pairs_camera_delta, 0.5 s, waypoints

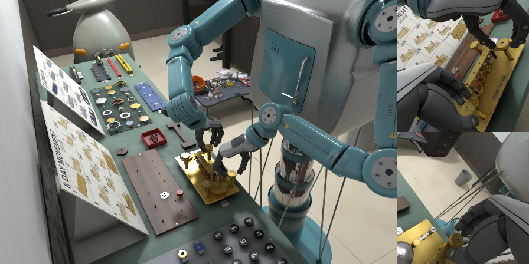R 34 43 1016, 4 81 59, 75 -42 52, 29, tips 15 24 125, 24 69 125, 7 69 125. L 98 114 913, 4 80 60, 100 -4 -2, 28, tips 15 -25 124, 24 -68 125, 6 -68 125. Base. Camera 717, -4 -81 -59

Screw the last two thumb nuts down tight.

R: position x=+0 y=+0 z=+0 rotation rx=-1.7 ry=-33.3 rz=-24.3 grip=+1 thumb thumb_x=+0 thumb_y=-1 thumb_z=+0 index index_x=+0 index_y=+0 index_z=+0 middle middle_x=+0 middle_y=-1 middle_z=+0 | L: position x=-1 y=+2 z=-1 rotation rx=-2.2 ry=-33.7 rz=-24.8 grip=-1 thumb thumb_x=-1 thumb_y=+0 thumb_z=+0 index index_x=+0 index_y=+0 index_z=+0 middle middle_x=+0 middle_y=+0 middle_z=+0 | base forward=+0 left=+0 turn_left=+0.0
